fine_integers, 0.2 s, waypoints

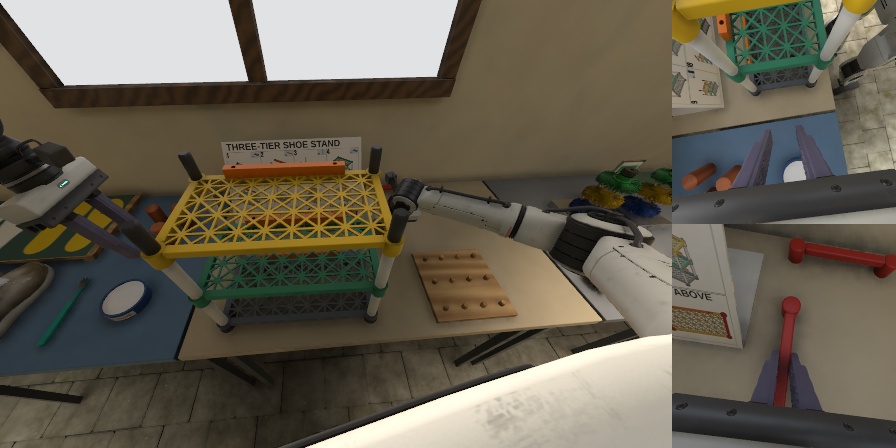R 598 -304 21, 42 -7 -90, -17 -99 0, 17. L 529 303 219, -5 -26 -96, -98 20 0, 38. Base. Head -15 47. Camera 147 -21 585, 66 -18 -73, -26 -97 0
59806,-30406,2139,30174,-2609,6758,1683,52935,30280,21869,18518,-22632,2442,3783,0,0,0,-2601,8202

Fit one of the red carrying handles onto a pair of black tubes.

58610,-30637,8231,30247,-2476,6663,0,52977,30233,21847,18549,-22610,2481,3783,0,0,-3,-2595,8198
